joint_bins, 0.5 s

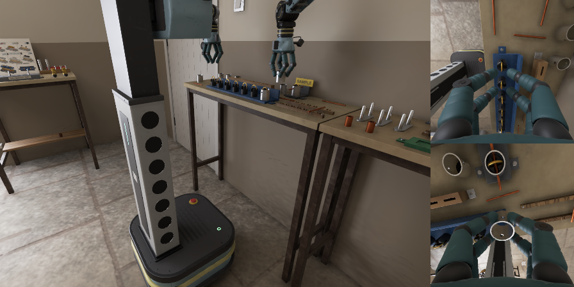R joints 102 38 -115 107 -86 70 -13, 447 -135 932, 1 0 -100, -20 -98 0, 13, tips 20 -14 130, 19 15 130, -19 17 130, -19 -16 131. L joints 92 74 -99 125 -94 84 50, 387 275 960, 0 0 -100, 100 -1 0, 13, tips 19 15 131, 19 -15 131, -19 -15 131, -19 16 131. Torso joints 730. Base. Camera -314 -755 1063, 51 74 -43, 82 -57 -1

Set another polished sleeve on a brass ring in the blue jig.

123 93 134 142 121 125 140 1 128 128 128 128 128 128 128 128 128 128 128 128 128 128 128 128 128 128 128 31 128 128 128 128 128 128 128 128 128 128 128 128 128 128 128 128
